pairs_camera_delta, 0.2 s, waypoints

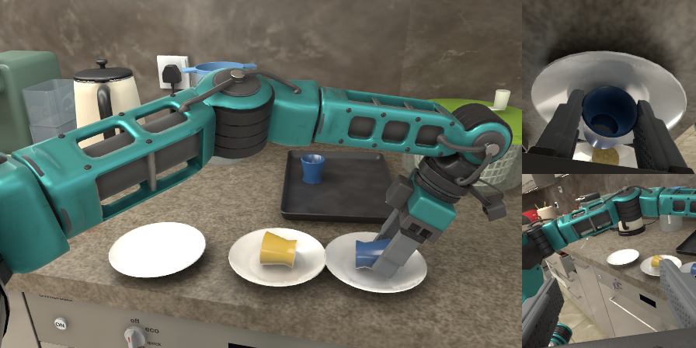R 164 78 176, -63 -25 73, 77 -23 59, 94. L 178 116 617, -40 79 46, -22 41 -89, 49. Camera 1318, -1 -91 -42

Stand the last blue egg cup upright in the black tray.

L: position x=+0 y=-10 z=-5 rotation rx=-0.1 ry=+0.0 rz=+0.1 grip=-6
